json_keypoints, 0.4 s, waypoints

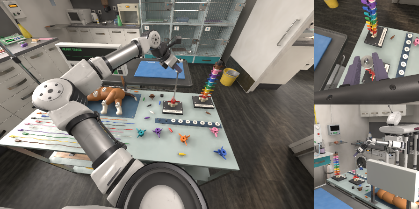R 802 -55 320, 35 -61 -71, -86 -51 1, 25. Base. Camera 249 8 604, 69 7 -72, 10 -100 0
{"arm": {"points": [760.0, 18.8, 404.5, 821.6, -43.4, 319.5, 783.1, -66.0, 319.8]}, "base": [0.0, 0.0, 0.000]}

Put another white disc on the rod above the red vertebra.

{"arm": {"points": [761.2, 19.4, 247.0, 812.1, -49.0, 162.1, 794.9, -59.2, 162.2]}, "base": [-0.2, -0.1, 0.000]}
